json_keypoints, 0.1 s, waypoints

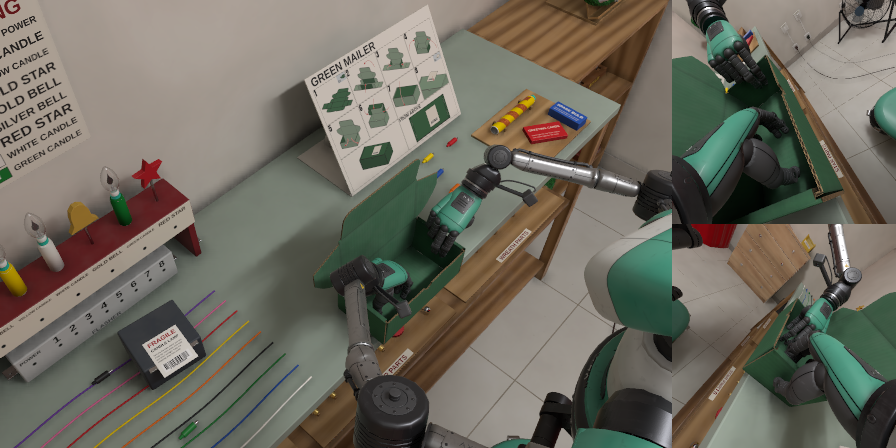R 462 -262 52, 18 17 -97, 13 97 20, 10, tips 15 33 123, 23 59 125, 7 57 125, -10 41 63, -21 40 58. L 505 -101 17, 1 -1 -100, 19 98 -1, 56, tips 15 -12 124, 24 -83 126, 6 -83 125, -10 -40 66, -21 -39 60. Base. Camera 222 587 1142, 33 -55 -76, -86 -51 0
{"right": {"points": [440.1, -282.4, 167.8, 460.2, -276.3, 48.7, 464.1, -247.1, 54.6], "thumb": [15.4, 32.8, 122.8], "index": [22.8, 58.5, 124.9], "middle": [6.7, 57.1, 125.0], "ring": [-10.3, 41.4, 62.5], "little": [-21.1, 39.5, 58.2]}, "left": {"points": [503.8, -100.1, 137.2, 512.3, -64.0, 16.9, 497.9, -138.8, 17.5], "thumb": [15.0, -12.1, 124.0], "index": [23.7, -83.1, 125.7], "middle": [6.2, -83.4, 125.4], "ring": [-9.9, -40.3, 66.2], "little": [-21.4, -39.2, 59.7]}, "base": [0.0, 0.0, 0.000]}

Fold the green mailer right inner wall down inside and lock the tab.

{"right": {"points": [440.2, -305.0, 158.9, 462.2, -276.4, 44.0, 464.4, -257.7, 50.8], "thumb": [19.1, 61.8, 109.6], "index": [20.7, 41.8, 117.3], "middle": [5.3, 40.3, 115.6], "ring": [-10.3, 42.2, 60.3], "little": [-20.3, 39.5, 56.1]}, "left": {"points": [503.0, -100.7, 120.8, 511.0, -64.2, 1.1, 497.1, -135.5, 0.5], "thumb": [16.0, -15.8, 124.0], "index": [23.1, -83.1, 125.9], "middle": [6.2, -81.6, 125.5], "ring": [-10.3, -39.7, 65.3], "little": [-21.1, -39.2, 59.7]}, "base": [-0.1, -0.7, 0.000]}
